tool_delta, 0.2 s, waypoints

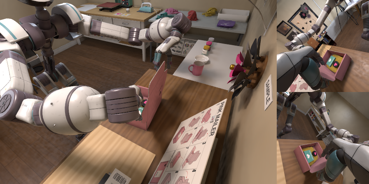R -26 473 419, 26 95 19, -6 -18 98, 58, tips 21 19 153, 30 97 155, 6 97 155. L 119 474 729, 3 95 -30, 79 16 59, 57, tips 21 -19 153, 30 -97 155, 5 -97 155. Base. Camera 698, -4 67 74, 100 6 0

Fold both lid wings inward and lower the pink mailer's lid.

R483522512501501500497t500501500i500499500m500499500 L484477511500499501494t500495500i500502500m500501500 B500500500
